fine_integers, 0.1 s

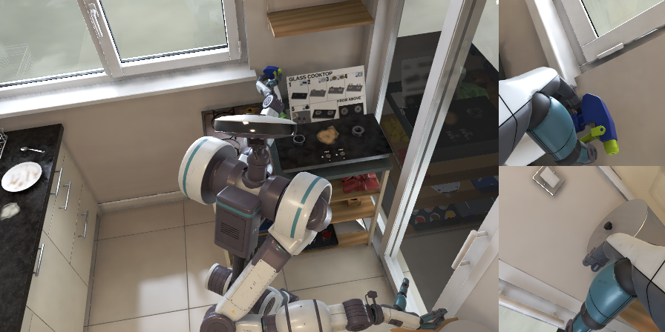R 83 -616 250, 95 -27 -17, -29 -95 -12, 119, tips 21 -14 152, 30 130 154, 6 130 155. L 944 430 250, 100 3 0, 3 -98 21, 53, tips 21 -16 154, 30 -86 155, 6 -91 154. Base. Camera -701 -526 1660, 54 39 -74, 51 -86 -8
8303,-61575,24977,22874,-4608,19520,11900,2132,-1356,15192,2991,12961,15359,576,13026,15451,94424,42956,25024,21239,2562,21222,5266,2111,-1559,15350,2992,-8648,15484,590,-9082,15417,0,0,0

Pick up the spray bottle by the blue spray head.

8259,-61591,24954,22873,-4610,19523,11900,2126,-1344,15195,2996,12954,15362,572,13020,15452,93441,42550,25620,21512,2608,21375,3771,2232,-2336,15306,2983,-8058,15384,604,-8840,15345,-10,-3,-1
